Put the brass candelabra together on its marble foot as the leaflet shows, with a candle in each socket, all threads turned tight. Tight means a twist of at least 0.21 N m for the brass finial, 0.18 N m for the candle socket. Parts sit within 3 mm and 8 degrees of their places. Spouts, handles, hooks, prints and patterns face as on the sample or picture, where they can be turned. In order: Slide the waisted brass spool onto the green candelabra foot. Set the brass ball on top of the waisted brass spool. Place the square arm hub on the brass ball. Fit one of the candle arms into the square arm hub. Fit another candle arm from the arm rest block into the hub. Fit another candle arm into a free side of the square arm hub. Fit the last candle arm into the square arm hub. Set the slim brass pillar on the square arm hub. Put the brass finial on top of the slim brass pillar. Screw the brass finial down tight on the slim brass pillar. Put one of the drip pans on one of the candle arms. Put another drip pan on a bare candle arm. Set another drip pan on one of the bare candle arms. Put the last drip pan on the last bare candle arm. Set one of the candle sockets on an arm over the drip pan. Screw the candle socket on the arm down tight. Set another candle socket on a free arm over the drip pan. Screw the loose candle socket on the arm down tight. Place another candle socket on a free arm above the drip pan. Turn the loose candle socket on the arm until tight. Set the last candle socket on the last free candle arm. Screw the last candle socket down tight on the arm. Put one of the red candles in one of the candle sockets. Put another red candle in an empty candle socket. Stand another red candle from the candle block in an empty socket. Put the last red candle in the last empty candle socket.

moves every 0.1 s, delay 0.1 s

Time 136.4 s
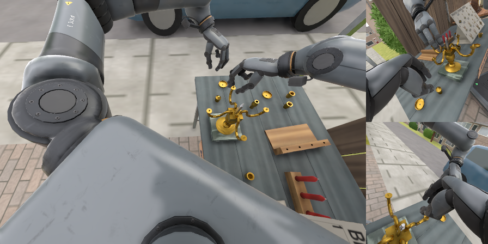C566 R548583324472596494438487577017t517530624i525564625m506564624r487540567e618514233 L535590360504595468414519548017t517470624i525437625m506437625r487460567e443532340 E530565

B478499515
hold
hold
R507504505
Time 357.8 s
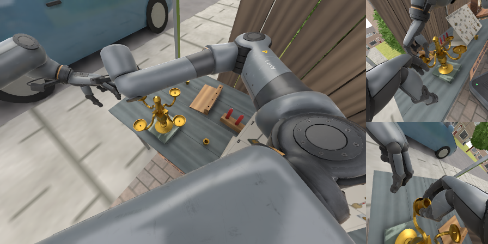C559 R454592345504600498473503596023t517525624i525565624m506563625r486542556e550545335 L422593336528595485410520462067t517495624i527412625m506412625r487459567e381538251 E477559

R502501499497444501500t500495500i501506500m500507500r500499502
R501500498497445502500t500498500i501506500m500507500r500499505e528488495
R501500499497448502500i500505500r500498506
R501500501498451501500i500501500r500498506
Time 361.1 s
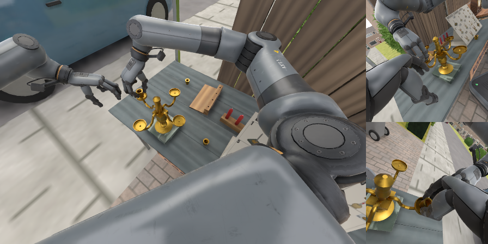C559 R454593345504600499416503446021t516528623i525565624m506566625r487540560e553545334 L422593336528595484410520462067t517495624i527412625m506412625r487459567e381539251 E477559

R499499498502549500500t502510498i500495499
R499499498502548500500r500501498
R499500498501547500500r500501499e509501498
R499500499501548500500
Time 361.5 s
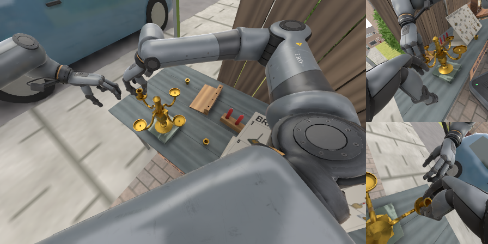C559 R454592344504600498401504515020t517528624i525564625m506565625r487541557e565538333 L422592336528595484410520462067t517495624i527412625m506412625r487459567e381538251 E477559

R499500499502549500500
R499500499502552499500
R499500500502554499500e465505506
R499500500502555499500
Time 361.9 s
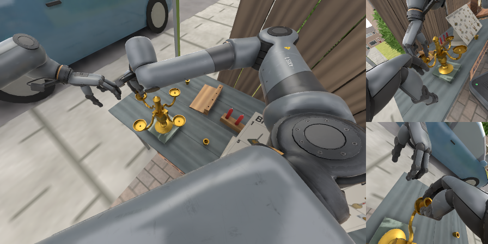C559 R454592344503600497437504578020t517529624i525565625m506566625r487542557e561541333 L422593336528595484410520462067t517495624i527412625m506412625r487459567e381538251 E477559

R500500500502554498500e452502503
R500500500501548498500 Le500500500
R500500500501540498500e462493498 Le500498500
R501499500501524499500
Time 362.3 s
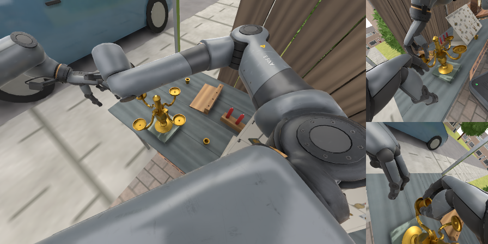C559 R453592344502600496505503600020t517529624i525565625m506566625r487542557e544541335 L422592336528595484410520462067t517495624i527412625m506412625r487459567e381539251 E477559

hold
hold
R501500499500500499500
R500500499
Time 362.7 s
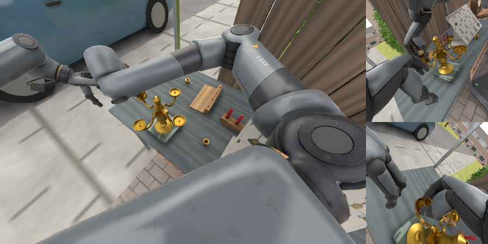C559 R453592344502600497519502598020t517529624i525565625m506565625r487542557e538540334 L422592336528595484410520462067t517495624i527412625m506412625r487459567e381538251 E477559

hold
hold
R501500500500498500500t501507498i500496499m500495498r500501499
R501500500500494500500t500503500i500499500m500498500r500501500e505495502
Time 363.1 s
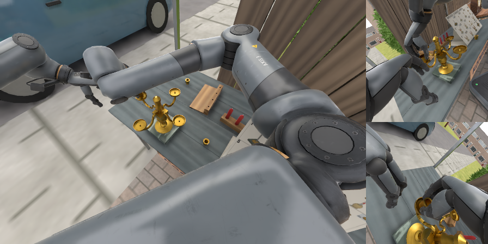C559 R453592344503600497519502598020t517529624i525565625m506566625r487542557e538540334 L422592336528595484410520462067t517495624i527412625m506412625r487459567e381538251 E477559

R501500499499484500500t500499500i500501500m500501500r500499500
R501500499499471500500t500499500i500501500m500502500r500499501
R502500500499459501500t499498500i500502500m500502500
R502500500498450501500t500498500i500502500m500503500e544496498
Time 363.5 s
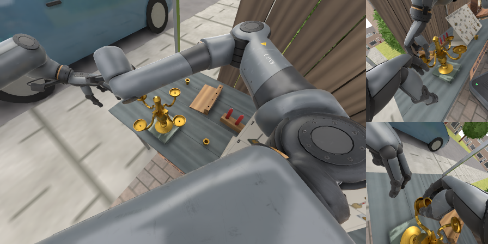C559 R453592344504600497487503599024t517527624i525567625m506567625r487542557e544539335 L422593336528595484410520462067t517495624i527412625m506412625r487459567e381538251 E477559

R501500500498446501500t500494500i501505500m500505500r500500501
R501500500498446501500t500495500r500499505e537496494
R501500500499448501500r500498506
R501499501499451502500t500499500r500499506e519486495
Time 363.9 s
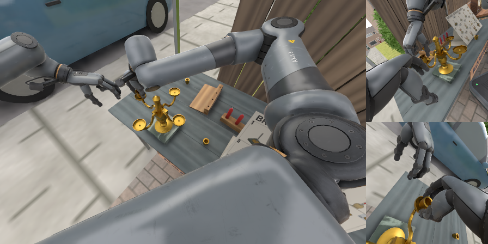C559 R454591344505600498421505562034t517522624i526572625m506572625r487541560e561536333 L422591336528595484410520462067t517495624i527412625m506412625r487459567e381538251 E477559

R500498502498453502500r500500504
R500498502498456502500r500500503
R500500501498457501500
R500500502498456501500e480506505
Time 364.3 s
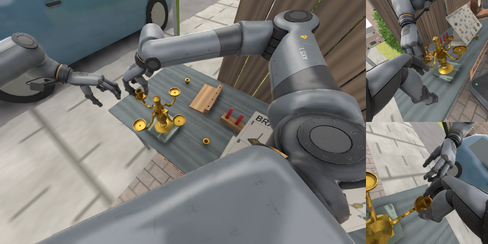C559 R454592345503600499400503498035t517521624i526572625m506572625r487540566e565533332 L422592336528595485410520462067t517495624i527412625m506412625r487459567e381538251 E477559

R500499501498454501500
R500499500498450501500
R500500500498447500500
R499500500498445500500e445509500
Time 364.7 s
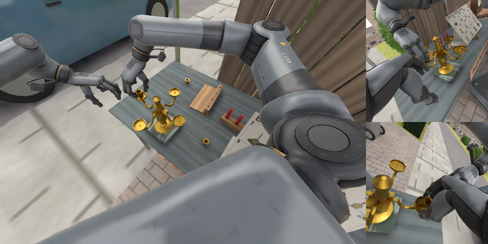C559 R454592345502600498425501434035t517521624i526572625m506572625r487540566e554538334 L422592336527595484410520462067t517495624i527412625m506412625r487459567e381538251 E477559

R499500500498446500500
R499499500498452500500
R500499500499460499500
R501499500500476499500
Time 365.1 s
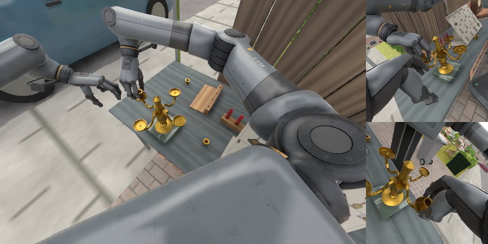C559 R454592345502600496489496401035t517521624i526572625m506572625r487540566e532542333 L422593336528595484410520462067t517495624i527412625m506412625r487459567e381538251 E477559

hold
R501500501
hold
Rt500504500i500496500m500496500
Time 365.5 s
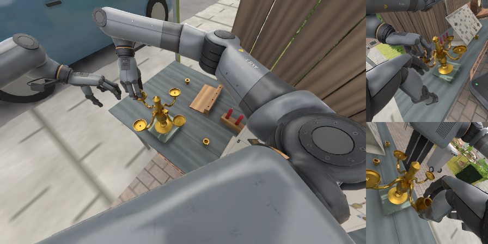C559 R454592345503600497503496400035t517521624i526572625m506572625r487540566e525542331 L422593336528595484410520462067t517495624i527412625m506412625r487459567e381538251 E477559

Rt500507500i499494500m500494500
Ri499494500
Rt500506500i499494500m500494500
Rt500505500i499493500m500494500
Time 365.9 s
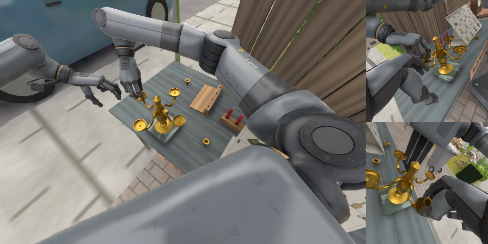C559 R454592345503600497503497400023t517527624i525567625m506567625r487540566e525542331 L422593336528595484410520462067t517495624i527412625m506412625r487459567e381538251 E477559

Rt500503499i500497499m500498499
Rt500507498i500497498m500498498r500500499
Rt501511497i500495498m500496498r500500497
R500500500500502500500t501511497m500495498
R500500500501516500500t501511497i499493499m500494498r500500497e516497505
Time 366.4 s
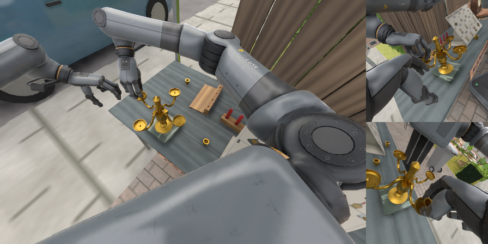C559 R454592345503600497502497400021t517529624i525565625m506566625r487540564e525542331 L422593336528595484410520462067t517495624i527412625m506412625r487459567e381538251 E477559

R501500500502532500500r500500497
R501500500502545500500
R501500500502552500500r500500497e557495507
R501500499502555500500
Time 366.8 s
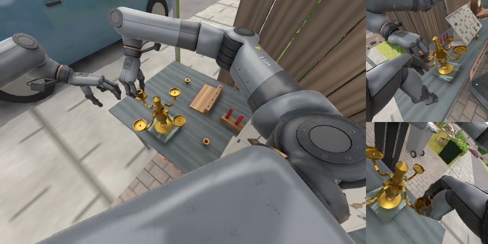C559 R454592345503600498454500411020t517529624i525565625m506566625r487540561e538541334 L422592336528595484410520462067t517495624i527412625m506412625r487459567e381538251 E477559

R500500499502555500500r500501497
R500500498502552501500e543481495
R500500499502548501500
R500500499502545500500r500501499
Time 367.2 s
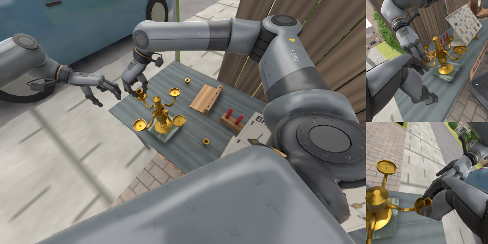C559 R454592345503600499405503469020t516528624i525564625m506565625r487541558e559536334 L422592336528595484410520462067t517495624i527412625m506412625r487459567e381538251 E477559

R500500498501543500500
R499500498501543500500e508497498
R499500498502545500500r500501499
R499501499502547500500
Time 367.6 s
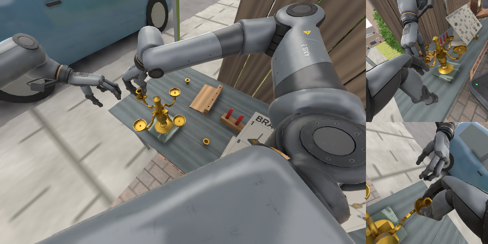C559 R454592344504600498406504533020t516528624i525564625m506565625r487542557e565530332 L422593336528595484410520462067t517495624i527412625m506412625r487459567e381538251 E477559

R499501499502551499500
R499501499502555499500
R499500499502556499500e457503505
R500500499502554499500
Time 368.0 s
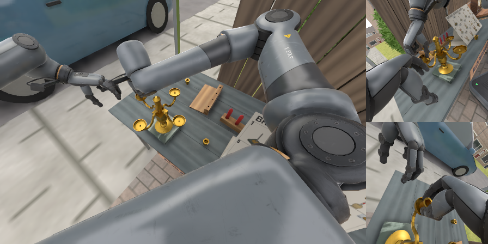C559 R453592344503600497454504589020t516529623i525565625m506566625r486543556e556533334 L422592336528595484410520462067t517495624i527412625m506412625r487459567e381538251 E477559

R500500499502548499500e457503500
R500500499502539499500
R501500499501523499500
hold
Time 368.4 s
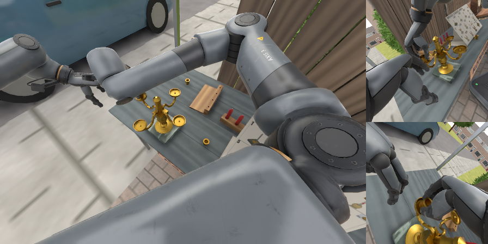C559 R453593344502600498516502599020t516529624i525565625m506566625r486543556e540535334 L422593336528595484410520462067t517495624i527412625m506412625r487459567e381538251 E477559

hold
Rt503510497m500495498
R501500500500498499500t501505499i500497499m500498499
R501500499500495499500t499500500i500501500m500501500
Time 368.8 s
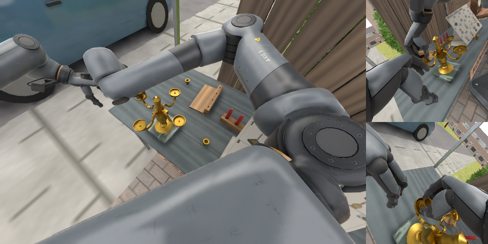C559 R453593344503600498519502598020t517528623i525565625m506565625r486543556e537535334 L422593336528595484410520462067t517495624i527412625m506412625r487459567e381538251 E477559

R501500499500485500500t499499500
R501500500499473500500t499498500i500501500m500502500
R502500500498461500500t500498500i500502500m500502500e535494501
R502500499498454500500t500497500i500503500m500504500
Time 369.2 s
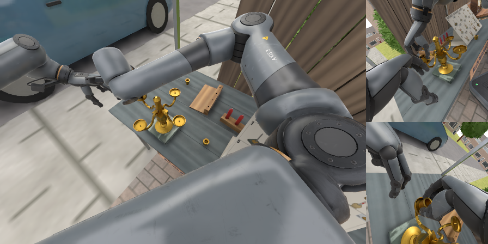C559 R453593344504600498490503599024t517526624i525567625m506567625r486543556e543535335 L422593336528595484410520462067t517495624i527412625m506412625r487459567e381538251 E477559

R501499499498450501500t500495500i501506500m500504500r500499504
R501499500498448501500t500496500i500504499r500498506e540497495
R501499501499448501500r500498508
R501500500498449502500
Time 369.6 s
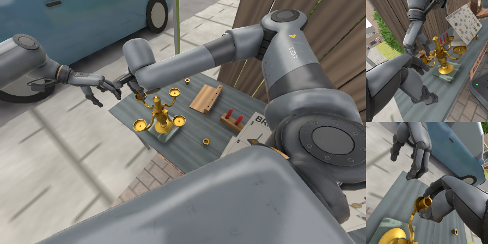C559 R454593344505600499425505566033t517522624i526572625m506571625r487541561e559533333 L422593336528595484410520462067t517495624i527412625m506412625r487459567e381539251 E477559

R500499501498453502500r500500504
R500499502498456501500r500500502
R500499502498458501500
R500499501498457501500i500499500
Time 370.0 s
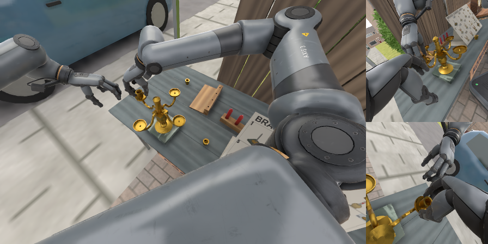C559 R454593344504600499400504504034t517522624i526572625m506572625r487540566e565531332 L422593336528595484410520462067t517495624i527412625m506412625r487459567e381539251 E477559

R500500501499455501500
R500500500498452501500
R499500500498453500500
R499499500498458500500e461509503
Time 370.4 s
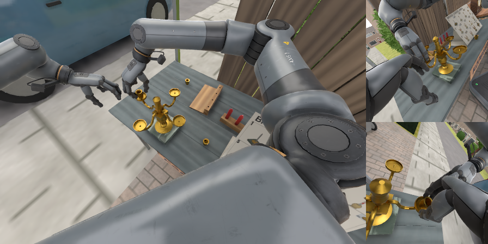C559 R454592345502600499420501441034t517522624i526571625m506572625r487540566e556538334 L422593336527595484410520462067t517495624i527412625m506412625r487459567e381538251 E477559

R500500500499472500500
R500500500500487500500
hold
hold
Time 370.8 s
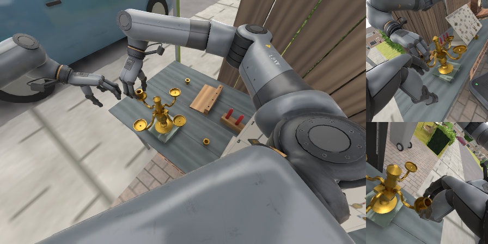C559 R454592345502600498444499417034t517522624i526571625m506572625r487540566e545540335 L422593336528595484410520462067t517495624i527412625m506412625r487459567e381538251 E477559

R501500500
hold
Rt500504500i500497500m500496500
Rt500505500i500496500m500495500
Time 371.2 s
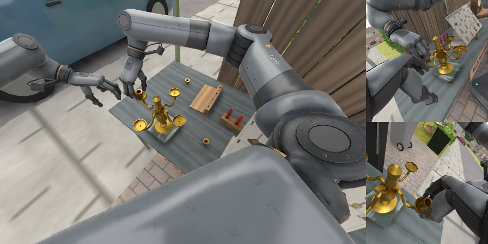C559 R454592345502600498444500417033t517522624i526571625m506572625r487540566e545540335 L422593336528595484410520462067t517495624i527412625m506412625r487459567e381538251 E477559

Rt500505500i500495500m500495500
Rt500505500i500495500m500495500
Rt500504500i500495500m500497500
Rt500499500i500495500m500500499
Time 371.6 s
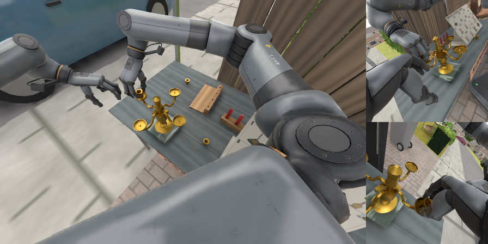C559 R454592345502600498444500417023t517527624i525566625m506566625r487540566e545540335 L422593336528595484410520462067t517495624i527412625m506412625r487459567e381538251 E477559

Rt500503499i500499500m500498499
Rt501508498i500498499m500496498r500500498
Rt501510498i500497499m500495499r500500497
Rt501508498i500497499m500496499
R500500500500504500500r500500497
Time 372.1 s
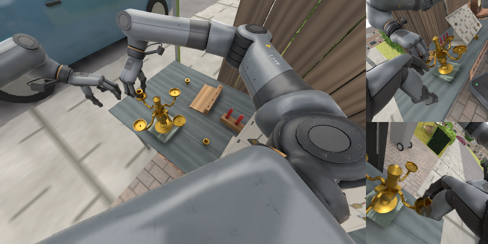C559 R454592345502600498444500417021t517528624i525565625m506565624r487540564e545540335 L422593336528595484410520462067t517495624i527412625m506412625r487459567e381538251 E477559

R500500500501517499500i500496499m500495499r500500497
R500500499501530499500t500508498
R500499499502541500500r500500497e537485497
R500499499502547500500t501509498
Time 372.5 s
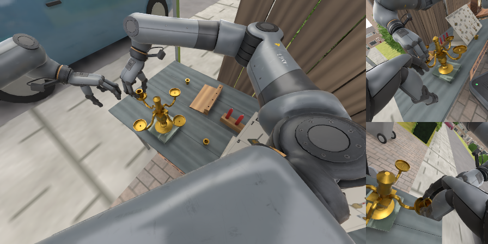C559 R454592345503600499421502438021t517528623i525565625m506565625r487540561e551539335 L422593336528595484410520462067t517495624i527412625m506412625r487459567e381538251 E477559

R500499499501546500500t501510498m500495498r500501497
R500500499501543500500t501511498i500496499m500494498
R500500498501542500500
R499500498501541500500r500501499e507498498
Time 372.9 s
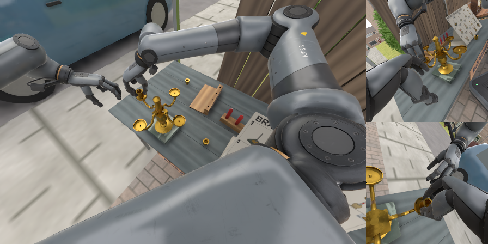C559 R454592345504600499400504500020t516528624i525565625m506565625r487541558e563531332 L422593336528595484410520462067t517495624i527412625m506412625r487459567e381538251 E477559

R499500498501544499500i500495499
R500501499502548499500
R500501499502551499500
R499501499502552499500
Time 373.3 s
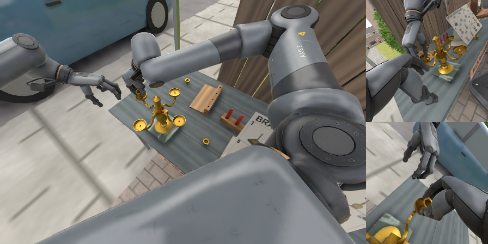C559 R454592344504600498422504562020t516529624i525565625m506566625r487542557e563531332 L422592336528595484410520462067t517495624i527412625m506412625r487459567e381538251 E477559

R499501499502552499500
R500500500502552499500e456501503
R500500500502548498500t503509497m500493497r500501499e455495500
R500500500502542498500
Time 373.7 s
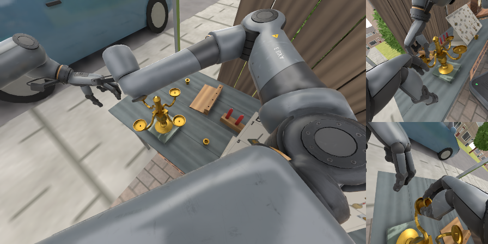C559 R453592344502600497485503599020t516529624i525565625m506566625r487542557e549533334 L422593336528595484410520462067t517495624i527412625m506412625r487459567e381538251 E477559

R501500500501529498500
R501500499500513499500
R501500499500503499500
hold
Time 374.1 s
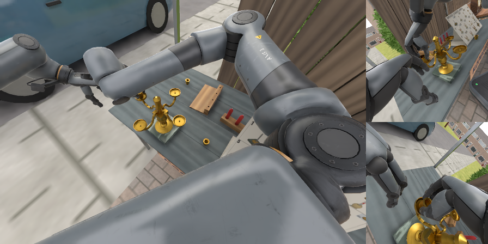C559 R453593344503600497519502598020t518528623i525565625m506565624r486543556e538534334 L422593336528595484410520462067t517495624i527412625m506412625r487459567e381538251 E477559

hold
Rt500509498m500495498
R501500499500498500500t500504499i500498499m500497499
R501500499500494500500t500499500i500501500m500500501
R501500500499483500500m500501500
